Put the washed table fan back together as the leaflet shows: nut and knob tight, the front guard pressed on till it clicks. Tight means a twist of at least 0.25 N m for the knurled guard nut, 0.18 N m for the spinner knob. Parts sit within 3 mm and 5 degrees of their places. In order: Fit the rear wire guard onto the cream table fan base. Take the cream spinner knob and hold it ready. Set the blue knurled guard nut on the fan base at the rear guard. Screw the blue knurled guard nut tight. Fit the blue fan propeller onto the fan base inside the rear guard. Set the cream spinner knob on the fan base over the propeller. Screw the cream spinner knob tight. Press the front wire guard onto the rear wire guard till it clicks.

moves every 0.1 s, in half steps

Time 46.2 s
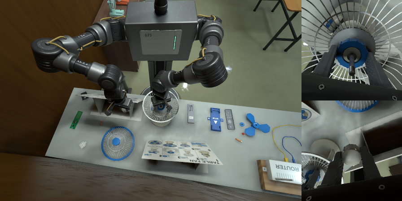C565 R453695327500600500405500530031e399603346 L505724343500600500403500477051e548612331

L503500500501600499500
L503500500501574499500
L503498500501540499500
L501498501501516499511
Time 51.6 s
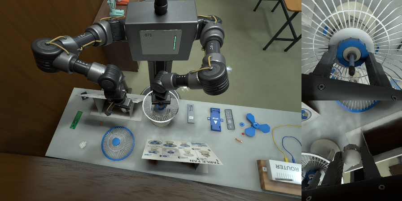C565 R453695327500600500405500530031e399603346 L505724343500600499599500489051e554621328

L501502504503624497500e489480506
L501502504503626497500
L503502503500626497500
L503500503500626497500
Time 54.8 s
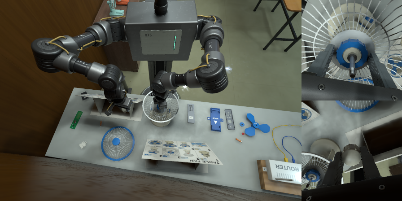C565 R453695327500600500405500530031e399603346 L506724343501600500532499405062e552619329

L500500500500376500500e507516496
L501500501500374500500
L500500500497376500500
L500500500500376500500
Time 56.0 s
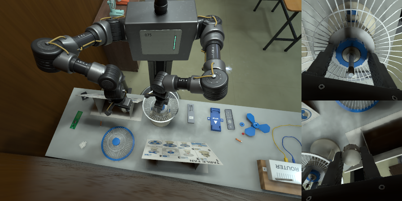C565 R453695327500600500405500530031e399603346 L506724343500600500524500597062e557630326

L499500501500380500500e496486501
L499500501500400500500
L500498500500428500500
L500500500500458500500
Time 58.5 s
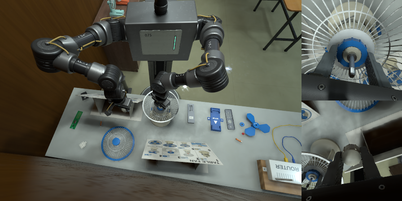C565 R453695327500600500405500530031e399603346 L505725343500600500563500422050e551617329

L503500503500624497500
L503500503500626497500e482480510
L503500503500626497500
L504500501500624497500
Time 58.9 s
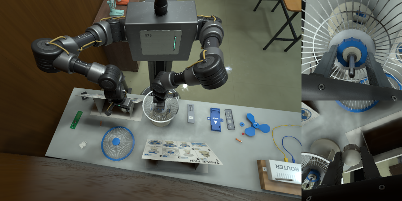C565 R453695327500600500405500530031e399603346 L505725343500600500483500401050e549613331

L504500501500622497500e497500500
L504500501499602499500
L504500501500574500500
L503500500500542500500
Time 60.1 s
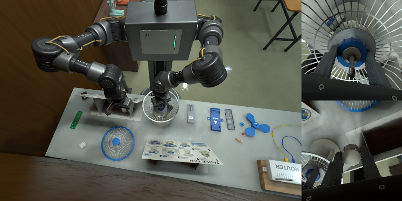C565 R453695327500600500405500530031e399603346 L505725344500600500407500463050e548613331

L503508500500526500500e507520493
L503508500500516500500e504514496
hold
L501506501501502499500
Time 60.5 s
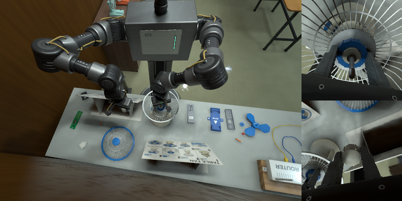C565 R453695327500600500405500530031e399603346 L505725343500600500403500474049e550614330

hold
hold
L501506501501516499500
L501506501501534499500
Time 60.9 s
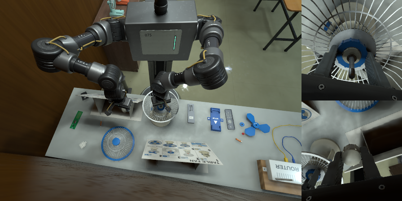C565 R453695327500600500405500530031e399603346 L505725343500600500403500475049e549614330

L501506501500538500500
L503506500500528500490
L503506500500518500500
hold
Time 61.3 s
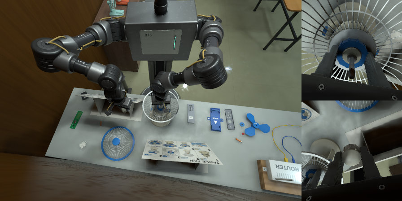C565 R453695327500600500405500530031e399603346 L505725343500600500400500496047e549614331

hold
hold
hold
L501502501
L501500501500504500515
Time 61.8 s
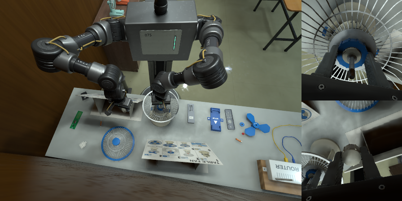C565 R453695327500600500405500530031e399603346 L505725343500600500400500497047e549614331

hold
hold
hold
hold
hold
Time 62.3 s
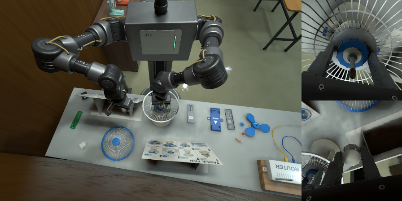C565 R453695327500600500405500530031e399603346 L506725344500600500400500499062e549614331

L501478499
L501454499500498500500
L510426498500490500500
L523414500500480500500
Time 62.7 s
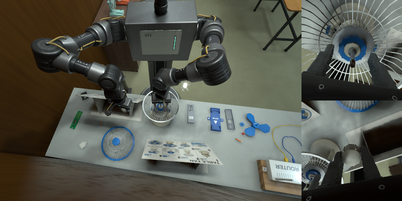C565 R453695327500600500405500530031e399603346 L506718343500600500400500496062e551607332

L555412492500466500500
L587426484500454500500e598436519
L613444481501446499500
L624454478501444499500
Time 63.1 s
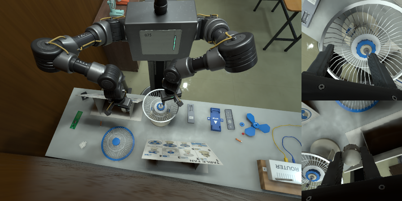C565 R453695327500600500405500530031e399603346 L521702341500600500405500468062e570595336

L631466479500444500500
L631474479500444500500e632484536
L631484482500444500500
L631492482501446499500e632514541
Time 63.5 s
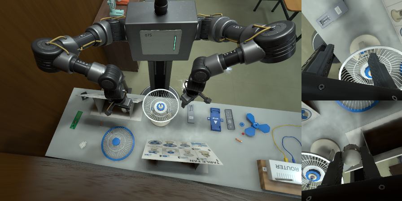C565 R453695327500600500405500530031e399603346 L547696336500600500425500434062e597591342

L634500482501446499500e637538543
L635506481499444499500e638558547
L634512482499444499500e625558554
L633518483499444499500e607548562
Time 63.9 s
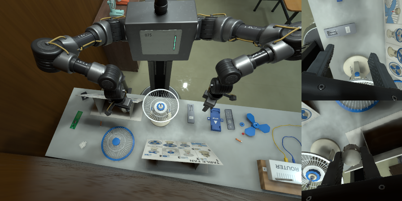C565 R453695327500600500405500530031e399603346 L573697332500600500454500411062e625601352

L633520483500444497500
L630522484500446497500
L628526485500446500500
L630530484499446499500e562542563
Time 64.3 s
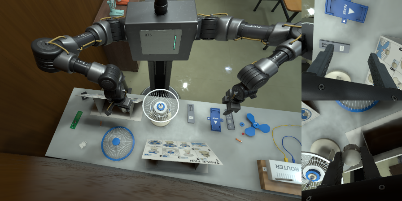C565 R453695327500600500405500530031e399603346 L599702329500600500491500400062e643609365

L633534483499444499500e551538557
L630536484500444497500e543538550
L627540484499444499500e540554545
L626544485500446497500
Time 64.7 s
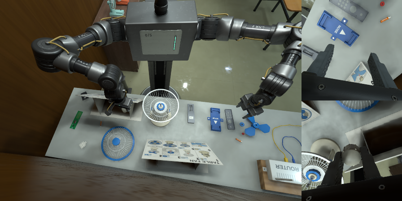C565 R453695327500600500405500530031e399603346 L625709326499600500530500404062e652619375

L626548485500446497500
L624552484499446499500e516544515
L620562485499444499500e510548504
L616570487499444499500e503554491
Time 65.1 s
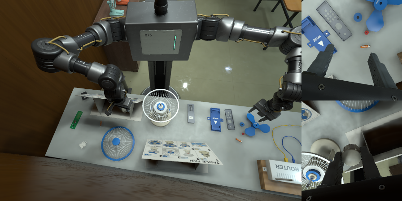C565 R453695327500600500405500530031e399603346 L649720323499600501563501422062e656628379

L609578485499444496500e495554479
L600582485497446497500e491564475
L585586487499450499500e482560461
L571586490499454499500
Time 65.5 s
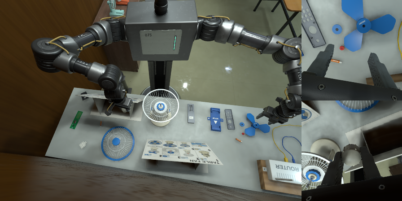C565 R453695327500600500405500530031e399603346 L667734321500600500585501447062e654640373

L544570489497466497500
L523554494497476497500
L506530494499488499500
L500512497
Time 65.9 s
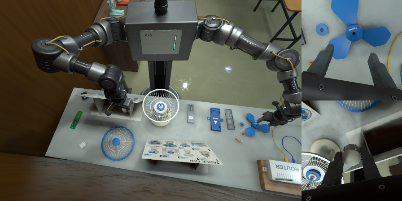C565 R453695327500600500405500530031e399603346 L676747320500600500595500468062e650647368

hold
hold
hold
L503520506
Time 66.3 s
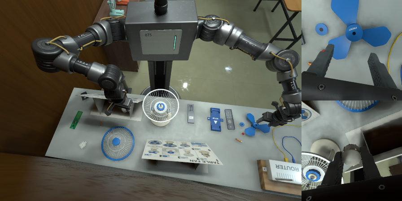C565 R453695327500600500405500530031e399603346 L676748320500600500595500468062e650648368

L506542511
L507562515500498500500
L509570514
L506570508
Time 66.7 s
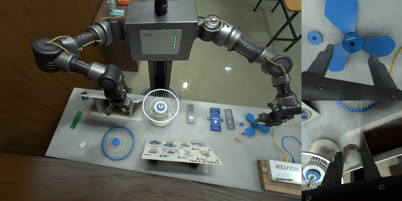C565 R453695327500600500405500530031e399603346 L677760323500600500595500469062e648654367

L503562503
L499548499
L500534500
L500518500
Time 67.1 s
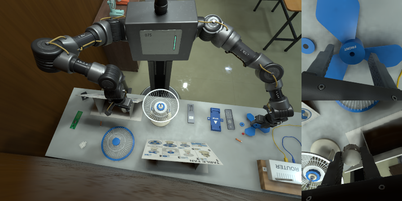C565 R453695327500600500405500530031e399603346 L677769323500600500595500469062e644663364

L500508500
hold
hold
L500498500
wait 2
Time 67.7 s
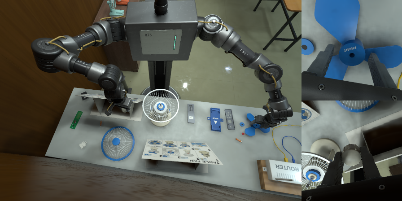C565 R453695327500600500405500530031e399603346 L677770323500600500595500469062e644664364

L500498500
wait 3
L500500500500500500460
L500500500500500500460
L500500500500500500460
L500498500500500500460
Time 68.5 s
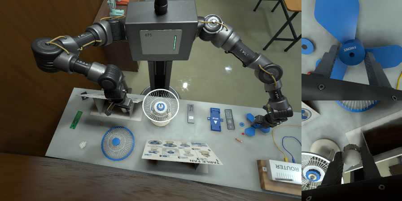C565 R453695327500600500405500530031e399603346 L677769322500600500595500469042e644664364

L499498501500500500460
L499500501500500500490
L501488501500500500490
L500466500500500500490
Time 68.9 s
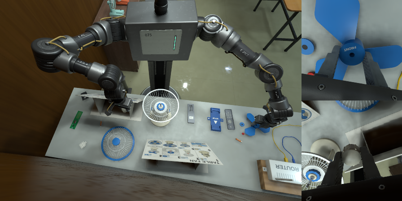C565 R453695327500600500405500530031e399603346 L677769323500600500595500469041e644663364

L490436502500502500500
L472408501500506500500
L445396502500518500500
L419398503501534501500
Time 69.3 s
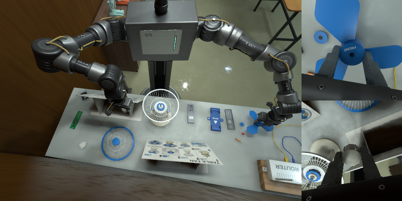C565 R453695327500600500405500530031e399603346 L672753323501600499593499464041e652649371

L401406505501548501500
L390414502501552501500
L384420505501554501500
L381426505501554501500
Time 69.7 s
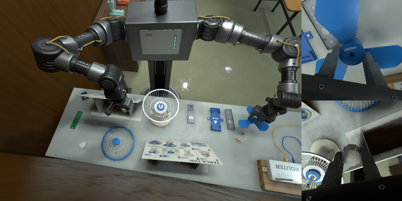C565 R453695327500600500405500530031e399603346 L652736323501600499576499435041e656639378

L379430508501554501500e494464492
L376434508501554501500
L376438511501552501500
L372442512501552501500e475462459
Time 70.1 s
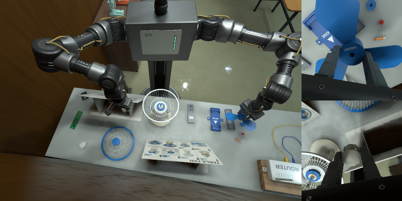C565 R453695327500600500405500530031e399603346 L628722326500600499548499412041e655633376

L372444515503552500500e465450447
L369446518503554500500e458450440
L369452518503554500500e449448434
L367456519501554501500e432438429
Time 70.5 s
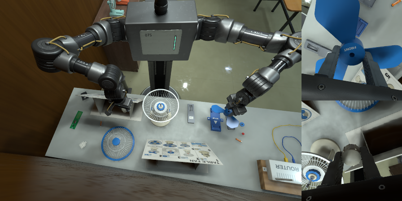C565 R453695327500600500405500530031e399603346 L603712329501600499514499401041e647623365

L366458521501554501500e424438426
L365462522501554501500e414448425
L363468521503554500500e401456421
L363474521503552500500e393460424
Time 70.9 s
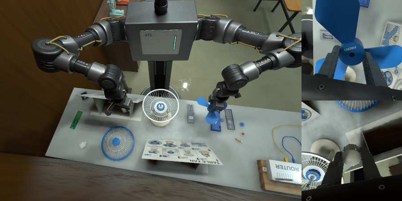C565 R453695327500600500405500530031e399603346 L577704333501600499477499403041e630612350

L360476521501552501500e383466429
L362482522501552501500e373470436
L362488522501554501500
L363494521500554500500
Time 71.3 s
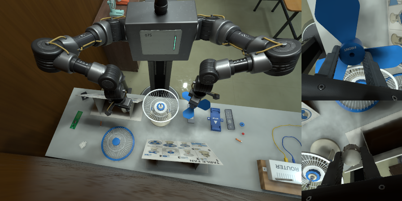C565 R453695327500600500405500530031e399603346 L549700337500600500444500417041e605606337

L363498521500552500500
L360502521501552501500
L365502519501550501500e364496483
L377502518499546501500
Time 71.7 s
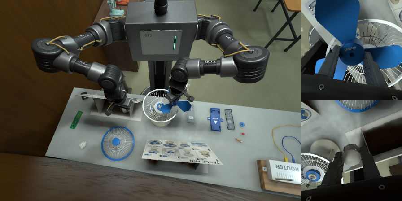C565 R453695327500600500405500530031e399603346 L522701342500600500418501443041e576605331

L400500517499540501500
L425500514499530501500
L455500506501518501500
L482500502
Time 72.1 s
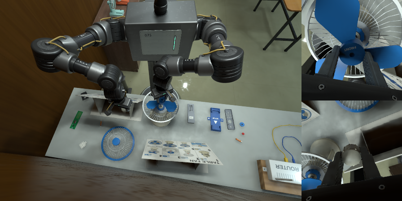C565 R453695327500600500405500530031e399603346 L506701345500600500408500462041e560605332

hold
hold
hold
hold
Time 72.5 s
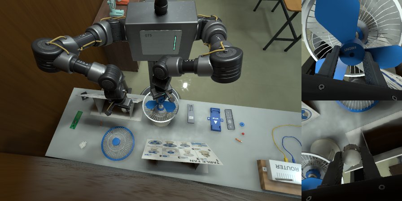C565 R453695327500600500405500530031e399603346 L505701344500600500407500462041e560605332

hold
hold
L500502500
hold
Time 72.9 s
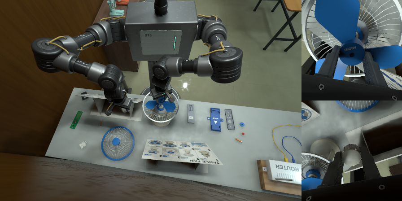C565 R453695327500600500405500530031e399603346 L505701344500600500407500462041e560606332

hold
hold
L500510497
L500520497497500500500
L500522497
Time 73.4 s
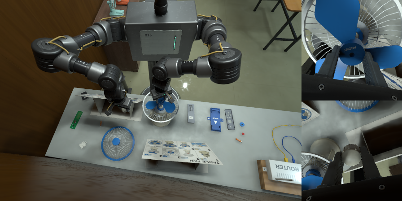C565 R453695327500600500405500530031e399603346 L505703344500600500407500462041e559607331

L499514499
L499510499
L500510500
L500510500
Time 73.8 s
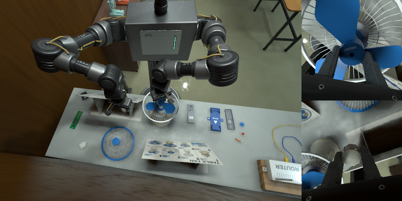C565 R453695327500600500405500530031e399603346 L505706344500600499407500462041e558609330

L500510500
hold
hold
hold
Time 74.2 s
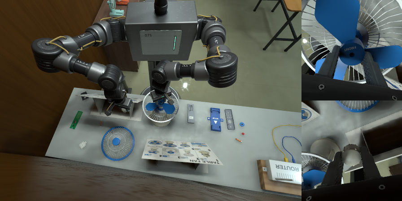C565 R453695327500600500405500530031e399603346 L505707344500600499407500462041e558610330

L501514501
L501528501
L500538500
L500534500
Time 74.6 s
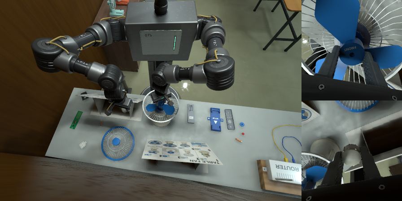C565 R453695327500600500405500530031e399603346 L505713344500600499407500462041e557614329

L500528500
L500520500
hold
hold
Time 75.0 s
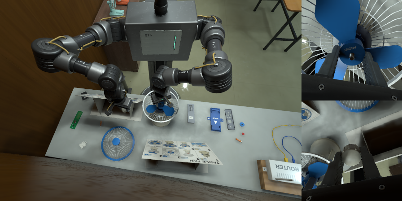C565 R453695327500600500405500530031e399603346 L505716344500600499407500462041e556617328

hold
hold
L500500500500500500521
hold
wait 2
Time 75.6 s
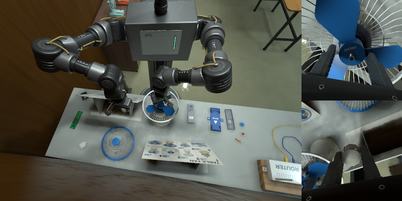C565 R453695327500600500405500530031e399603346 L505716344500600499407500462062e556617328

hold
hold
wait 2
L501478501
R504500501 L506456500500500500540
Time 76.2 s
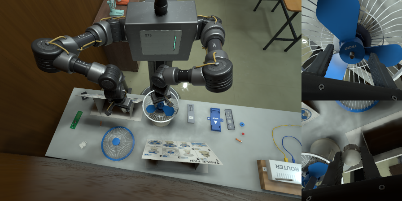C565 R453695327500600500405500530031e399603346 L505713344500600499407500462062e556617328

R519502507500496500500 L528444497500500500540
R541508515500492500500 L558448492500500500540
R570514523500484500500 L596462487500500500535e598460508
R594518529500478500500 L623480485
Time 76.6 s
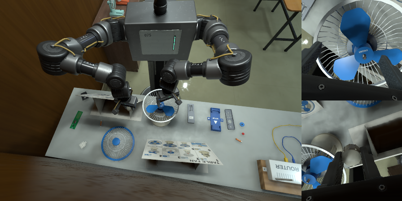C565 R462697330500600500403500523031e405603343 L518704342500600499407499462109e568608330

R611520535500474500500 L637504488
R618522539500472500500 L637522490
R620522540500472500500 L633538492
R617522540500472500500e624510481 L626544491e622538526
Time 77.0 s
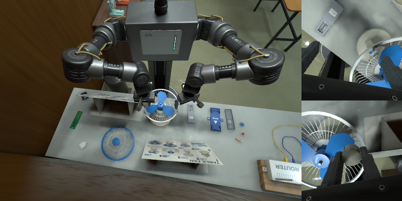C565 R486701337500600500400499504031e427606335 L545709339499600499407499462110e596611332

R607520536499474499500e616508489 L616550492e612540530
R595520534499476499500e603510497 L605548492
R573514526499482499500 L581540494
R550510517501488499500 L555528495
